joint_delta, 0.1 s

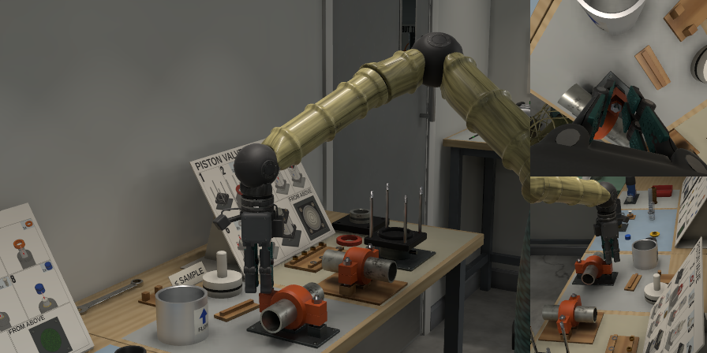R joints 132 39 46 111 117 67 42, 688 -180 95, 0 0 -100, 21 -98 0, 24. Torso joints 505. Camera 169 1319 683, 31 -92 -23, -95 -31 -2

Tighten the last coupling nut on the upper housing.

R475514539507476520249500
